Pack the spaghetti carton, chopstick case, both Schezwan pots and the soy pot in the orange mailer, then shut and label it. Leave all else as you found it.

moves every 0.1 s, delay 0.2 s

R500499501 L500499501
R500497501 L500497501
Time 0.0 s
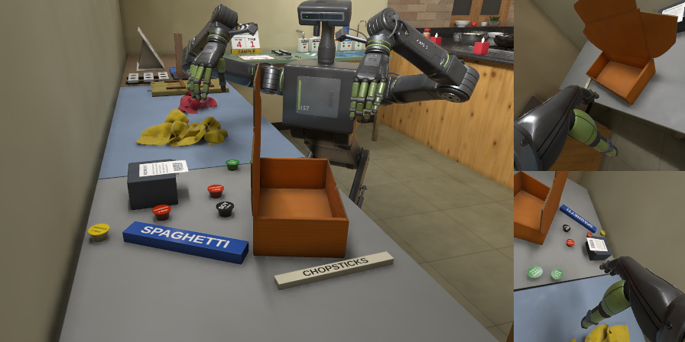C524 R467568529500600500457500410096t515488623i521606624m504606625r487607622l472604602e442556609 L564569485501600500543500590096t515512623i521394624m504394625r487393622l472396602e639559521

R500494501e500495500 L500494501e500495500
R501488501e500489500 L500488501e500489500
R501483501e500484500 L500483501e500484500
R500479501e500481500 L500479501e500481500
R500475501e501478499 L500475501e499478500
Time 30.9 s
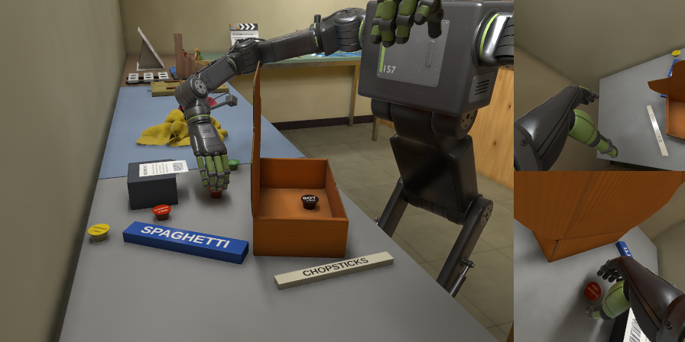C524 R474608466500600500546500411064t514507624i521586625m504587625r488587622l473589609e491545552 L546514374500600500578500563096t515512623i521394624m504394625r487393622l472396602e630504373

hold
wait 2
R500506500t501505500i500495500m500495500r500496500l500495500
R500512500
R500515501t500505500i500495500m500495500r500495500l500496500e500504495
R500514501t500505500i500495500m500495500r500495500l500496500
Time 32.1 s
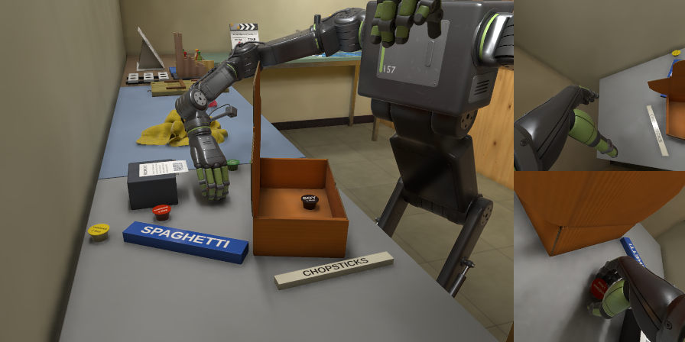C524 R473615466500600500546500411047t515515624i521577625m504577625r488578622l473580609e491548551 L546514374501600500578500563096t515512623i521394624m504394625r487393622l472396602e630504373

Rt500504500i500495500m500495500r500494500l500496500
Rt500504500i500495500m500496500r500494500l500496500
Rt500504500i500495500m500496500r500494500l500496500
Rt500504500i500495500m500496500r500494500l500495500
Rt500499500i501500500m500495500r500494500l500495500
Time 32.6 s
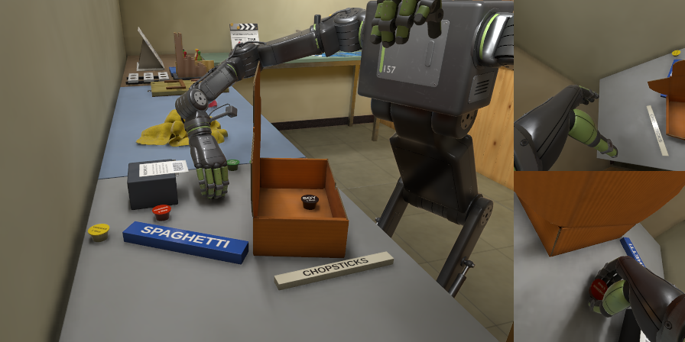C524 R474615466500600500546500411034t515521624i521569625m504570625r488570622l473573609e491548551 L546514374501600500578500563096t515512623i521394624m504394625r487393622l472396602e630504373

Rt500499500i500501500m500498500r500494500l500495500
Rt500506499i500497499m500500499r500498500l500495500
Rt501512498i499494499
Rt500509499i500496499
R501497501t500507499i500495499m500498500
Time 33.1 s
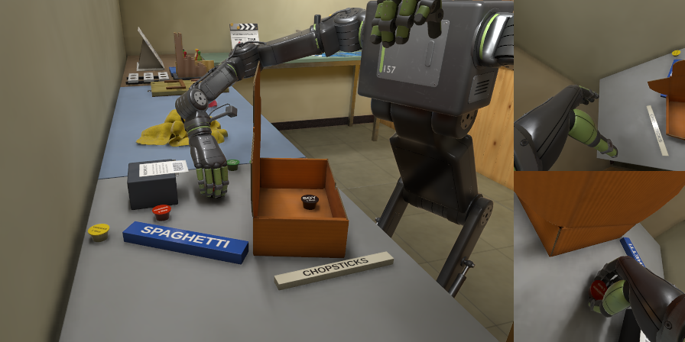C524 R474615466500600500546500411030t515522624i521567625m504567625r488561622l473565609e491548551 L546514374501600500578500563096t515512623i521394624m504394625r487393622l472396602e630504373

R501490501m500497500
R502481501500501500500
R504471506503505502500
R507465512506511503500
R509467518508517504500
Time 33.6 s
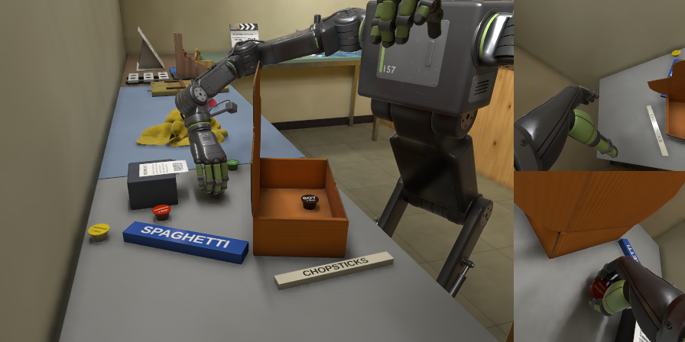C524 R474610466500600501545501411028t515524624i521567625m504567625r488562622l473564609e491544553 L546514374501600500578500563096t515512623i521394624m504394625r487393622l472396602e630504373

R511474522510521505500t501508499i499494499m501497499
R513478524512523505500t501510498i499493498
R513480526512525504500
R513481528512527502500
R515482530513528501500m500496499
